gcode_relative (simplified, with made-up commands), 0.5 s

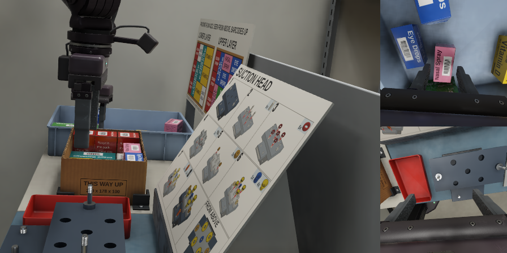R 408 -347 220, 0 0 -100, 0 -100 0, 110. L 347 329 71, 1 1 -100, 98 -19 1, 50. Base. Camera 491 -1118 409, 10 97 -22, 99 -8 9

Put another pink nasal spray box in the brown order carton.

T2 G91 G1 X0.0 Y-0.3 Z-21.8
